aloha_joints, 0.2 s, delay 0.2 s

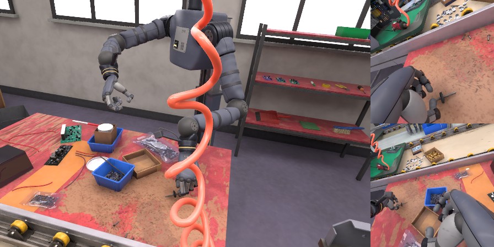R joints 73 1 -87 72 -93 42 -123, 490 241 990, -53 55 -64, 84 47 -27, 19, tips 17 23 106, 17 71 108, 6 44 74, -10 40 66, -21 39 60. L joints -9 29 16 97 1 -71 66, 418 545 786, 11 -4 -99, -34 -94 0, 5, tips 17 -32 106, 18 -62 107, 7 -44 74, -10 -39 65, -22 -40 58. Torso joints 753. Camera 733 1003 1330, -50 -73 -45, -84 53 8
[-0.160, 0.511, 0.282, 1.688, 0.012, -1.243, 1.146, 0.06, 0.017, -0.032, 0.106, 0.018, -0.062, 0.107, 0.007, -0.044, 0.074, -0.010, -0.039, 0.065, -0.022, -0.040, 0.058, 1.267, 0.020, -1.517, 1.251, -1.623, 0.726, -2.147, 0.20, 0.017, 0.023, 0.106, 0.017, 0.071, 0.108, 0.006, 0.044, 0.074, -0.010, 0.040, 0.066, -0.021, 0.039, 0.060, 0.753]

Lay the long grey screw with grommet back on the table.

[-0.165, 0.556, 0.334, 1.817, 0.075, -1.383, 1.110, 0.06, 0.017, -0.032, 0.106, 0.018, -0.062, 0.107, 0.006, -0.044, 0.073, -0.010, -0.040, 0.066, -0.021, -0.039, 0.059, 1.267, 0.020, -1.517, 1.250, -1.623, 0.726, -2.148, 0.20, 0.017, 0.023, 0.106, 0.017, 0.070, 0.108, 0.006, 0.044, 0.074, -0.010, 0.040, 0.066, -0.021, 0.039, 0.060, 0.753]
